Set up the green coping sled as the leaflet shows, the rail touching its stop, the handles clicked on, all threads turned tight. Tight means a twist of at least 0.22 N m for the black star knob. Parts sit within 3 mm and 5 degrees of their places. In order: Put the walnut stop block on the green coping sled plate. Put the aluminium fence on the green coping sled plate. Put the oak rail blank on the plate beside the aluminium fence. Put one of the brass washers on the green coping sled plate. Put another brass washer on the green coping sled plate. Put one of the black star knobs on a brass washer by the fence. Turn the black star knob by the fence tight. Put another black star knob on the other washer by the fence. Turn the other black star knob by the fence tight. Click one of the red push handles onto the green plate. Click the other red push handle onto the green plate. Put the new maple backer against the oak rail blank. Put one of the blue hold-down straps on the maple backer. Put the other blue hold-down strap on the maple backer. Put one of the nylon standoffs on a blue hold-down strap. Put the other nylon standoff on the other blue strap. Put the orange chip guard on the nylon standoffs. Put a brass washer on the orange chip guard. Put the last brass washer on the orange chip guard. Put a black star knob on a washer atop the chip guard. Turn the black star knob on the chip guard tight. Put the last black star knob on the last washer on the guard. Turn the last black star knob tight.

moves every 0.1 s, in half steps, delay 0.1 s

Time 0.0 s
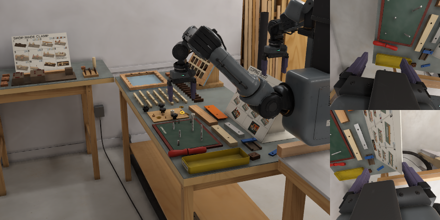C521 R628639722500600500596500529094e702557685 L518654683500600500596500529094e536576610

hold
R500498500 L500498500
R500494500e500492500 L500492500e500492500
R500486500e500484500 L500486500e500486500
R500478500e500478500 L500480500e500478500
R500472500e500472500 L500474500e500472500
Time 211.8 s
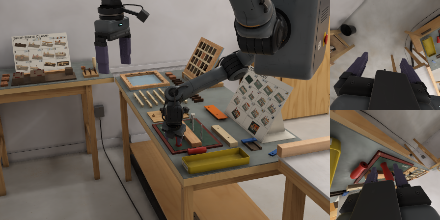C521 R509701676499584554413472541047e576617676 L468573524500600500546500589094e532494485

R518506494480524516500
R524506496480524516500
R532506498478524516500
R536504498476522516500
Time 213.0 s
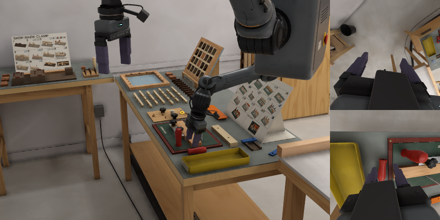C521 R530703675479597513461479590047e621622695 L468573524500600500546500589094e532494485

R540502502482522524500
R538500502484520524500e578470528
R532500502488516522500
R524500502492514518500
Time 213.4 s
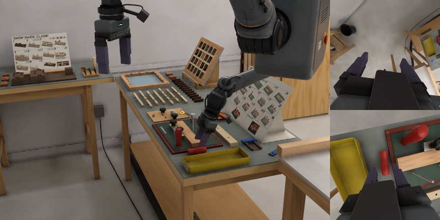C521 R539704676463593506480486597047e637617700 L468573524500600500546500589094e532495485

R514500502494508512500
hold
R502500502500500502500
hold
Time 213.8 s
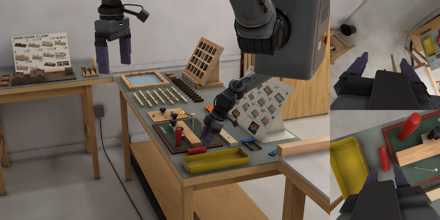C521 R542704676457590505486488598047e641615701 L468573524500600500546500589094e532495485

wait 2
R500500500500500500497
hold
R498502500
R492514500
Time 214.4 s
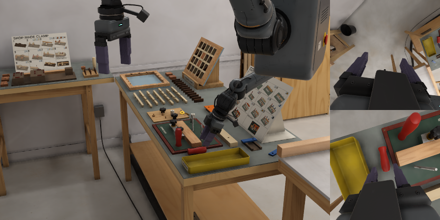C521 R542704676457590505486488598047e641615701 L468573524500600500546500589094e532495485

R486530500500496500500
R482540502
R480544504
R482536502
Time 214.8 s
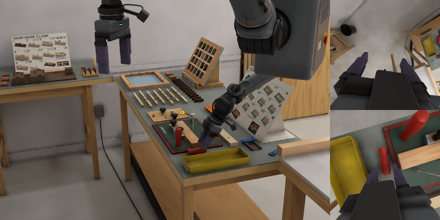C521 R539711676456590504484488598044e637619697 L468573524500600500546500589094e532495485

R490524500
R494510500
R498502502
hold
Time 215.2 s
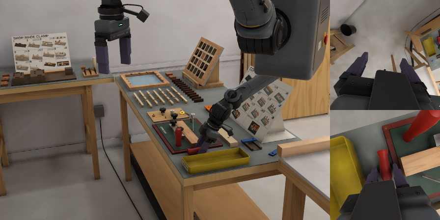C521 R536715676457590504484488598044e635620696 L468573524500600500546500589094e532494485

R500500502500500500460
R500500500500500500460
R500500500500500500460
hold
R500502500500500500461
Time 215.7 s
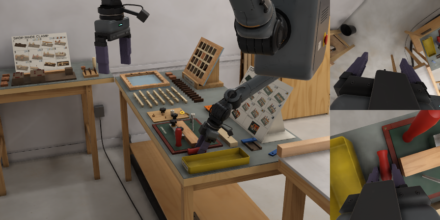C521 R536715676457590504484488598031e635620696 L468573524500600500546500589094e532495485

hold
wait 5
R500482500
R500458500
R500436502
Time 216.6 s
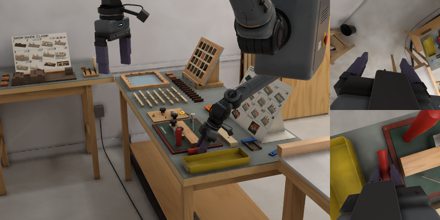C521 R536712676456590504484488598030e636619697 L468573524500600500546500589094e532495485

R500422500
R500416502500498498500e506472528
R500418506500494498500e500470530
R498430520500484494500
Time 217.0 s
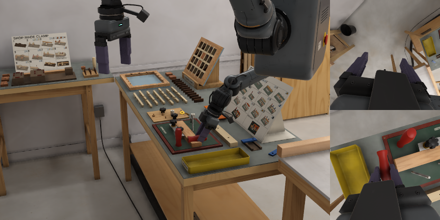C521 R537695677457590504483488598030e638613703 L468573524500600500546500589094e532494485

R502450532500476488500
R502472542500470486500
R504490546500468484500
R504500546502468484500
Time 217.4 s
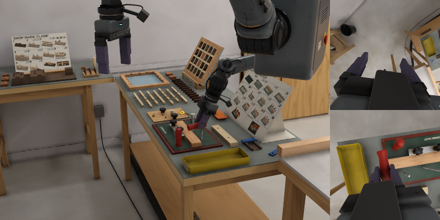C521 R537686684464593497463489592030e633608709 L468573524500600500546500589094e532494485

R504504546504468484500
R506508546504468484500
R504506546504468486500
R504506548506466486500
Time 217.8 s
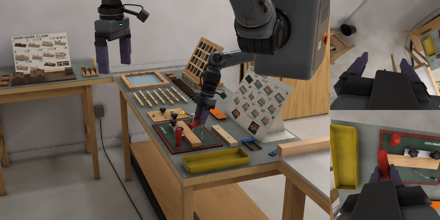C521 R538687695477597492441493580030e625605711 L468573524500600500546500589094e532494485

R504506548506468486500
R504504550508468486500
R504504550510468486500
R504506548510468488500e462480510
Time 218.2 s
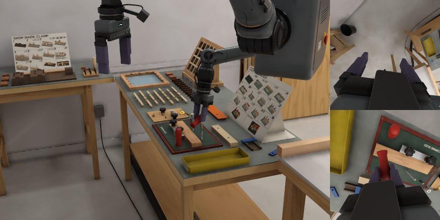C521 R539688706490599493422496562030e616603713 L468573524500600500546500589094e532494485

R504506548512470488500e464474512
R504504552516472488500e466480508
R502504548518472488500
R502504546520472490500
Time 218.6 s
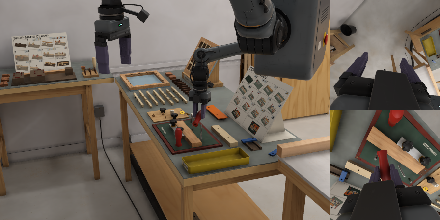C521 R540689717500600502409499542030e609598715 L468573524500600500546500589094e532495485

R502502546522474490500
R502502546524476492500
R500502544526476494500
R500502542528476494500
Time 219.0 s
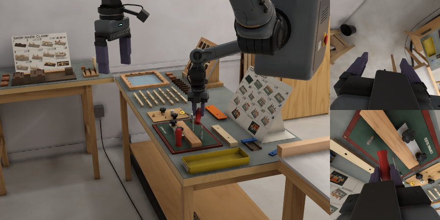C521 R540690727504598519403500523030e606597715 L468573524500600500546500589094e532495485

R498502540528478496500
R500502540528478498500
R500502542528476498500
R498500542528476500500
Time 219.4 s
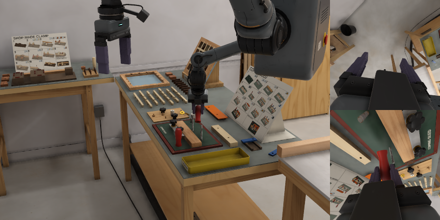C521 R540691736502591540400500505030e607596716 L468573524500600500546500589094e532495485

R496500540526478502500
R498500540526478502500
R496498540528476504500
R494498540528476506500
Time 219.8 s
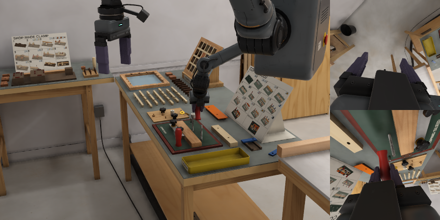C521 R539691745493581558401500487030e611594718 L468573524500600500546500589094e532495485

R496498538526478506500
R496498538526478508500
R494500538526476510500
R494498538526476510500
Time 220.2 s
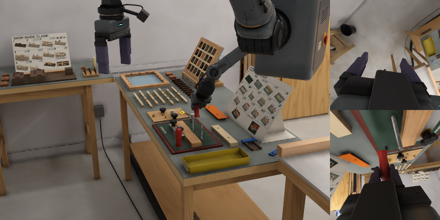C521 R538691754478567571404500470030e613589720 L468573524500600500546500589094e532495485

R496496538526476510500
R494498536526476512500
R494500534524478514500
R494508526518482512500e484524486
